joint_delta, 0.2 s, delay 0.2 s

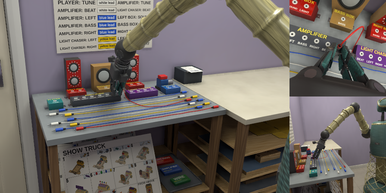R joints 134 -7 -10 84 -5 -27 37, 952 -291 57, 41 -25 -88, -53 -85 0, 17. Torso joints 525. Base. Camera 131 739 503, 51 -79 -34, -83 -55 3

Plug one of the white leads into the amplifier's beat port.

R502498499503500502500507 B500500500
